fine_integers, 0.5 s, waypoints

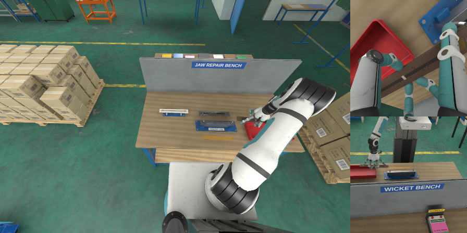R 553 -406 123, 17 -1 -99, 98 -9 17, 35, tips 0 -30 132, 99 -34 140, 13 19 131, -13 20 132, -93 -32 143. Base. Camera 14 186 944, 56 1 -83, 3 -100 0
55313,-40588,12269,22241,20354,1729,3540,0,-3014,13246,9916,-3392,14019,1290,1941,13149,-1331,1955,13219,-9346,-3190,14297,0,0,0

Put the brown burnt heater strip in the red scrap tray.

53865,-52527,11520,21160,19731,3284,2083,0,-2545,12979,9970,-3259,14026,1033,1463,12872,-1331,1354,12918,-9079,-2936,14471,-5,-16,1
